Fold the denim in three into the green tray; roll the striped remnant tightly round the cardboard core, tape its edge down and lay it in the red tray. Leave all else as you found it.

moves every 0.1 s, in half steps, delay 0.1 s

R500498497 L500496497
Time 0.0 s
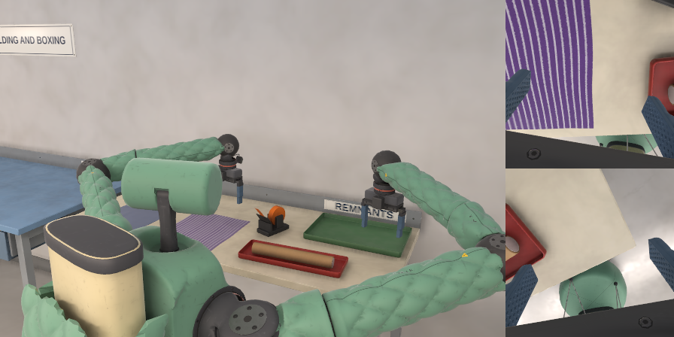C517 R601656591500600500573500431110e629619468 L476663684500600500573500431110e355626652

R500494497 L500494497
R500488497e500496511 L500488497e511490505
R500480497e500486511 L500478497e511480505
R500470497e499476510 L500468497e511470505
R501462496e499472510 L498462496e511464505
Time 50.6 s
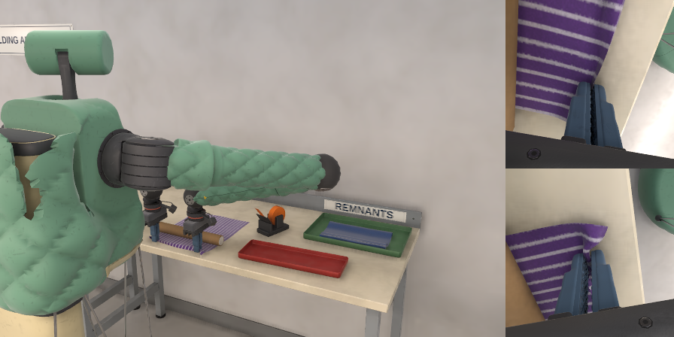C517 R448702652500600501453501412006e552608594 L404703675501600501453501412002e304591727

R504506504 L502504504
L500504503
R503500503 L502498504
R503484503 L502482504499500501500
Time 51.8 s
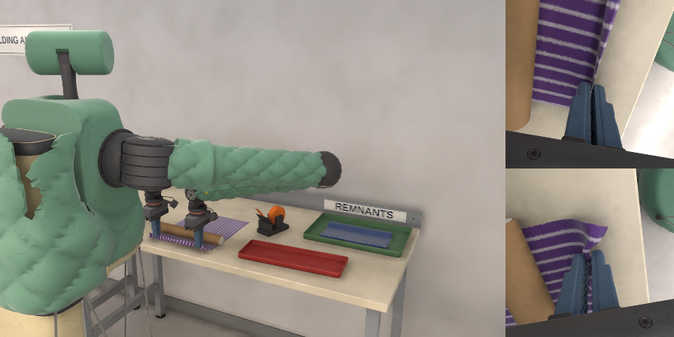C517 R449698654500600501453501412006e553605593 L404698677500600500453500412002e303588727

hold
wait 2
R503476503492500503500 L503476503493500504500
R506454508483500509500 L506456511485500507500
R512448520475500512500 L512450522478500512500
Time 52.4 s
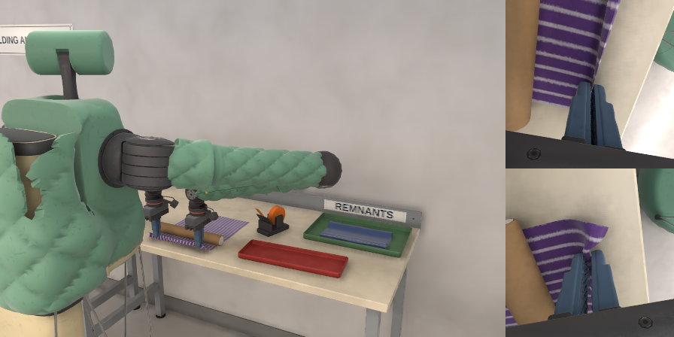C517 R450695655498600497453496412006e553603593 L405696678498600497453496412002e303585727

R513460524472500515500e495480514 L515460528472500515500e517476505
R518470531469500515500e492486520 L518468531469500518500
R518478531469500515500 L518476531468500516500
R515486528469500515500 L516484527469500515500
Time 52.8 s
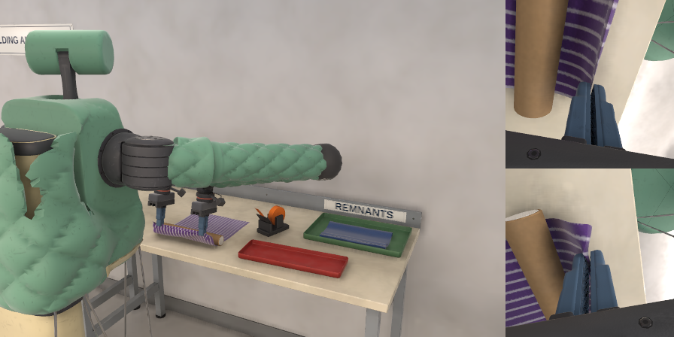C517 R453688660488597477455474415004e552599596 L408688684488597477454474415002e305582727

R513488527471500516500 L513488527469500515500
R512494522469500518490 L512494522469500518500
R512500520468500516500 L510500521469500518500e544528506
R513504521469500515500 L513504521471500516500e547528506
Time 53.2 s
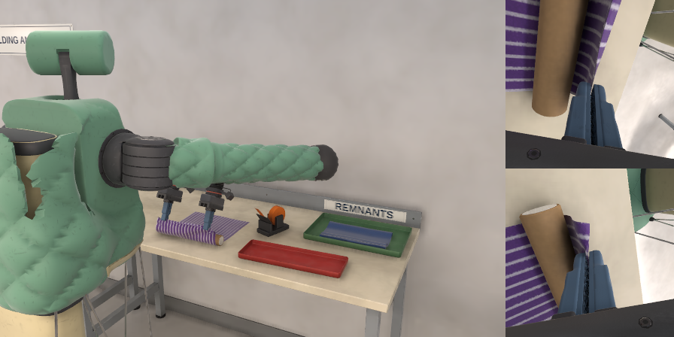C517 R456687666477587456459451423002e549603600 L411687689477587456459451423002e311586728

R512506522472500515500e473532535 L513506521472500515500
R513512524472500515500e471536533 L515512522472500515500
R515510528473500513500e466532539 L515510528473500513500
R515518528475500512500e461540543 L516518529473500513500
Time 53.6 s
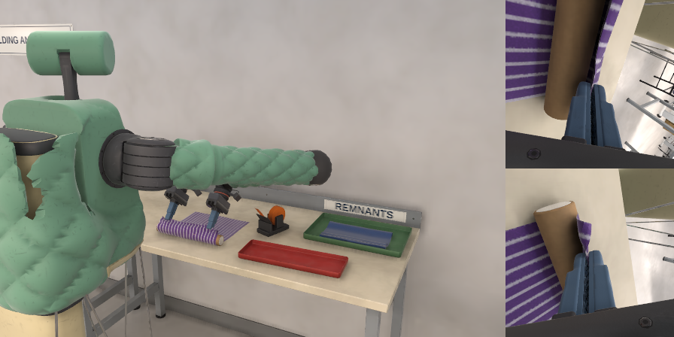C517 R459689671467573440466432436002e544609606 L414689695468573440465432436002e320592729

R515516528478500512513e463536539 L515516528478500512513
R510512518486500506500 L509512517487500507500
R506506506494500503515 L504504507496500504515
R501500499 L500500500
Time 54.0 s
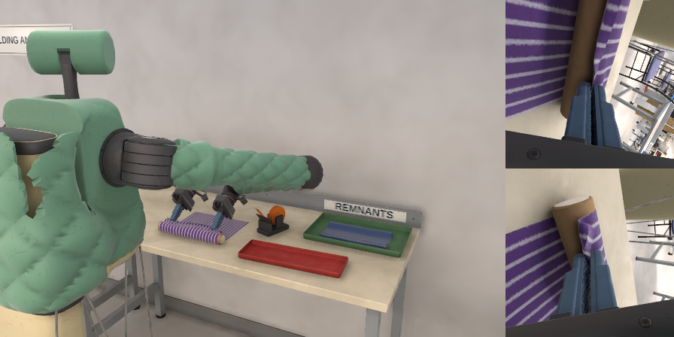C517 R461692677463562431471421445017e540613611 L417692700463562431471422445016e326597728

R504496501503500497500 L503498503503500500500
R510490518511500494500 L510492518511500494500
R518480531521500490506 L518484528520500488506
R519464521528500485500 L517478519528500485500
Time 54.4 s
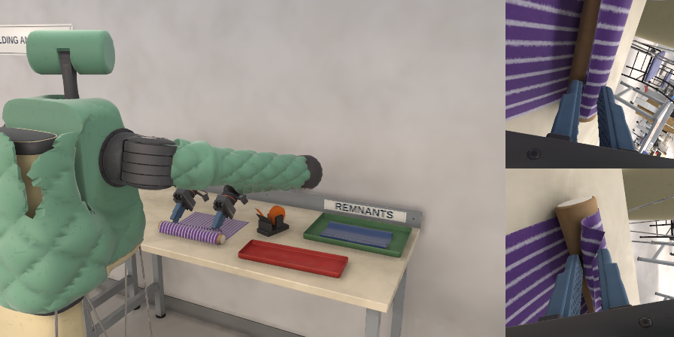C517 R463691679464566434469425442023e541610611 L418692703465566434469425442023e325595729

R516452501529500484506 L516474504532500484506
R514442491532500484500 L514470491532500484500
R514440486534500482504 L514470486532500484506e493462502
R515444484532500484500e528446468 L514478483529500484500
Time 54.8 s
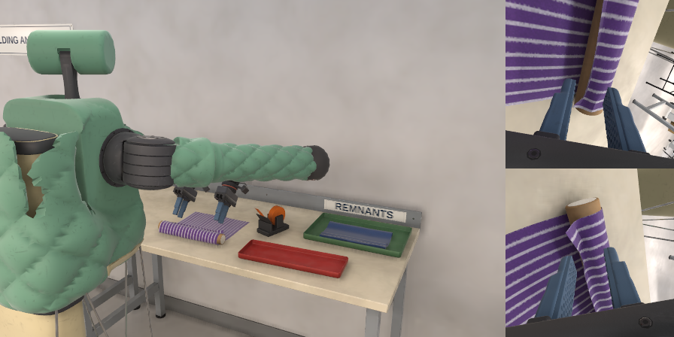C517 R466683680472581448462441429029e546602606 L421687704472581448462441429029e322589729

R519448483532500484500e527448463 L515484481528500485506
R525448482532500484500 L517488480525500488500
R526458475532500484500 L518498476522500488506
R532458475534500482500 L521500473520500488500
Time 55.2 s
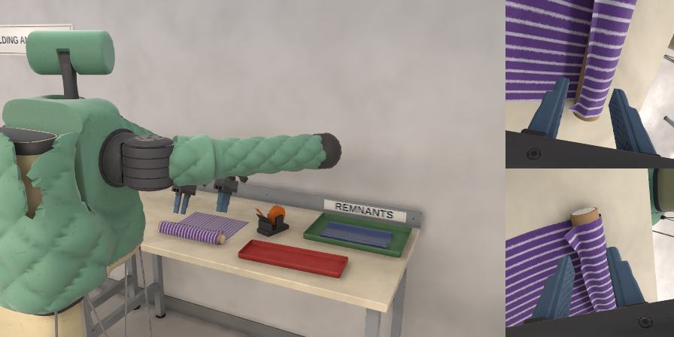C517 R470671676484594471455467417033e555588593 L425684700482593467456463418047e320579729

R533460474534500482500 L518506470518500490506
R533462471532500484500 L519508468517500491500
R533462471532500484500 L519508468517500491506
R535462472532500484500 L519508468517500491500
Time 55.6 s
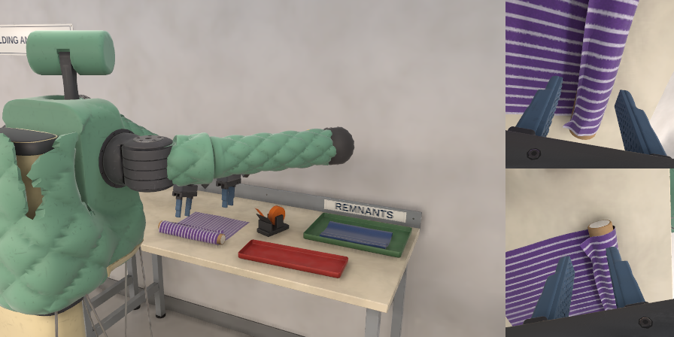C517 R477664671497600494453494412033e561582579 L429686694489597479454477414059e323578729

R533462474532500484497e518480440 L519510471517500491505
R532462472531500482497 L519510471517500491500
R532460472532500481500 L519508471517500491506
R533460471534500482500 L519508468517500491500
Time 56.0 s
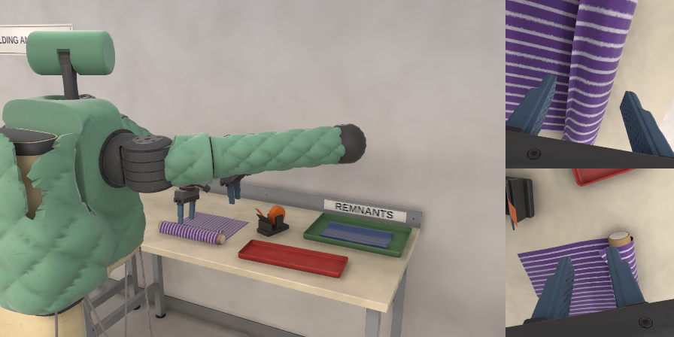C517 R484657666508599515453516413030e564579568 L433688689495599490453488412064e327578729

R531460474531500485500 L518506470515500493500
R518474484518500490500 L509504481510500496500
R504490496507500496500
R496498502
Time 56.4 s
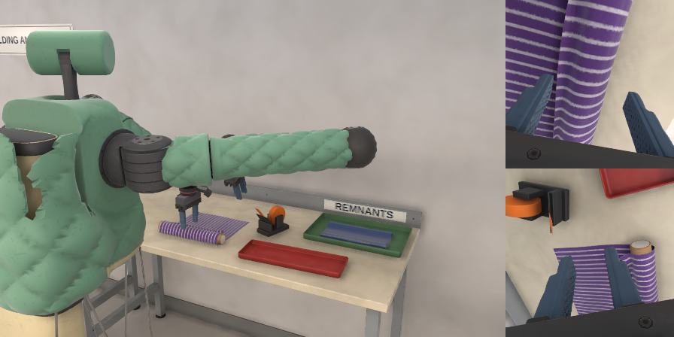C517 R490650661518592534456539419030e567578554 L437690683500600500453500412070e333578729

hold
hold
hold
R496496496
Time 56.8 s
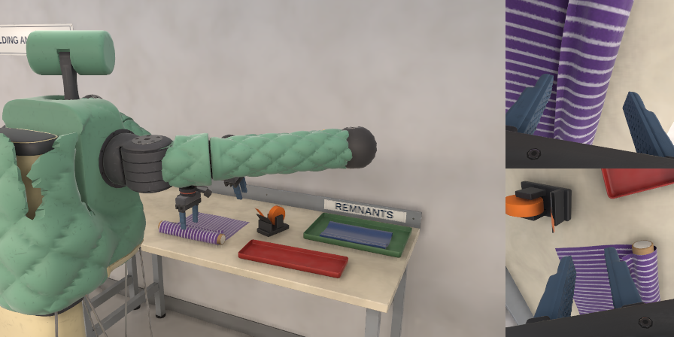C517 R490650661518592534456539419030e567578554 L436690683500600500453500412070e333578729

R494494497 L497496497
L496496499
hold
hold
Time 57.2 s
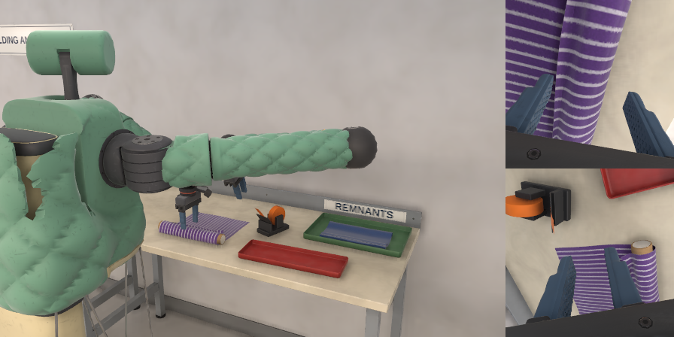C517 R490650661518592534456539419030e567578554 L436690683500600500453500412070e333578729

hold
R497498497 L499534501e517524500
L502564504e521542501
L505558513e520540500
